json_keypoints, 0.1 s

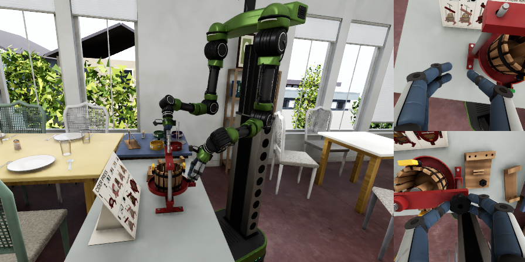R 465 -110 1003, -1 -3 -100, -30 -95 3, 29, tips 0 -23 144, 12 23 146, -12 22 145. L 480 208 942, 48 -11 -87, -31 -95 -5, 27, tips 0 23 145, 12 -22 147, -12 -21 146. Base. Camera 900 920 1386, -51 -82 -27, -86 51 5
{"right": {"points": [466.2, -107.1, 1123.2, 472.8, -87.0, 1002.6, 457.9, -133.6, 1004.0], "thumb": [0.0, -23.2, 144.1], "index": [11.5, 23.2, 145.7], "middle": [-11.5, 22.4, 145.1]}, "left": {"points": [422.5, 220.8, 1046.1, 473.0, 185.4, 940.4, 487.7, 230.4, 943.0], "thumb": [0.0, 22.9, 144.9], "index": [11.5, -21.9, 146.5], "middle": [-11.5, -21.4, 146.2]}, "base": [0.0, 0.0, 0.000]}

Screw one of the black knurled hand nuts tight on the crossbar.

{"right": {"points": [465.0, -107.0, 1126.6, 467.3, -93.5, 1006.2, 461.7, -127.2, 1007.2], "thumb": [0.0, 7.0, 130.9], "index": [11.5, -3.2, 135.2], "middle": [-11.5, -3.9, 134.3]}, "left": {"points": [422.8, 220.8, 1045.9, 473.2, 185.3, 940.2, 488.0, 230.6, 942.8], "index": [11.5, -22.5, 146.5], "middle": [-11.5, -21.6, 146.1]}, "base": [0.1, -0.2, 0.000]}
